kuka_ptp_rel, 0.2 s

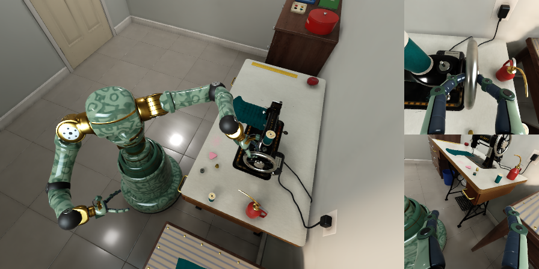R joints 39 36 -17 111 109 -83 22, 372 -62 863, -13 92 -36, 93 24 27, 83, tips 0 -50 96, 0 49 97. L joints -30 94 59 107 -124 86 -28, 424 465 974, 52 52 -67, 71 -70 0, 11, tips 0 10 95, 0 -11 97. Torso joints 226. Camera 680 128 1650, -51 22 -83, 37 93 2

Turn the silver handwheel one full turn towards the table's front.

L: PTP_REL {A1 -0.10, A2 -3.73, A3 -0.94, A4 7.56, A5 -4.03, A6 1.86, A7 3.63}
L: GRIP(0.0)
